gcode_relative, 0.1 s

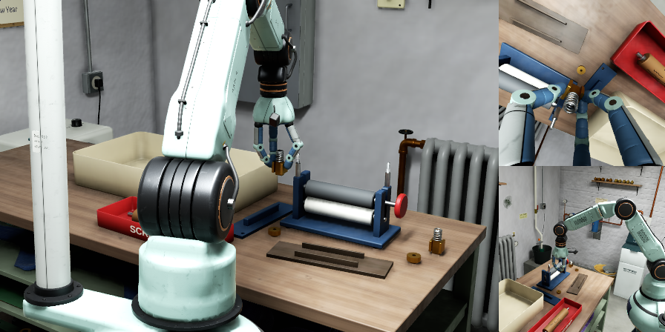R 539 88 181, -1 -2 -100, 11 99 -2, 15, tips 0 -34 146, 5 4 146, -6 3 146. Base. Camera -835 -469 638, 87 39 -30, 41 -91 0

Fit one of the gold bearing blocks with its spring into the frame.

G91 G1 X19.6 Y-3.3 Z12.6 A-0.4 B0.1 C0.0 S17.1
